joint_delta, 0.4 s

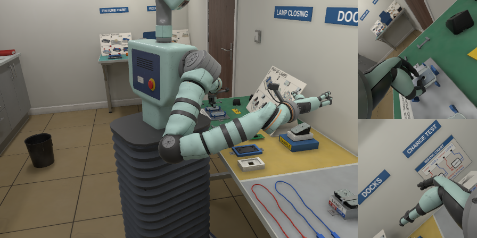R joints -44 23 60 131 124 -35 47, 229 -513 362, 86 51 5, 51 -86 5, 81, tips 13 -10 103, 18 89 104, 3 90 105. L joints 64 48 -87 85 74 -97 165, 515 284 24, 7 -8 -99, -35 -94 5, 4, tips 14 -27 91, 15 -51 92, 6 -36 61. Torso joints 309. Base. Camera -589 -999 652, 51 77 -38, 83 -56 -4

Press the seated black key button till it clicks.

L501522500537508483519499t500500500i500500500m499500502 B500500500
